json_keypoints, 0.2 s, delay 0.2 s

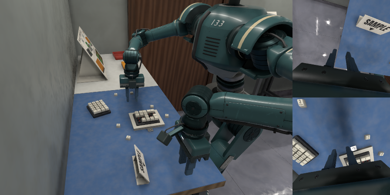R 386 -124 62, 0 1 -100, -99 11 0, 30. L 323 343 107, 0 0 -100, 1 -100 0, 30. Base. Camera 536 677 540, -23 -84 -50, -97 25 3
{"right": {"points": [386.4, -125.5, 182.1, 411.0, -127.2, 62.0, 361.3, -121.8, 62.2]}, "left": {"points": [323.0, 343.4, 227.4, 323.5, 317.9, 107.5, 323.1, 367.9, 107.3]}, "base": [0.0, 0.0, 0.000]}

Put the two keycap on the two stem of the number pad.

{"right": {"points": [431.8, -241.1, 180.0, 456.4, -246.0, 60.0, 407.6, -235.1, 60.0]}, "left": {"points": [323.0, 343.5, 227.1, 323.5, 318.0, 107.2, 323.1, 368.0, 107.1]}, "base": [0.1, -0.1, 0.000]}
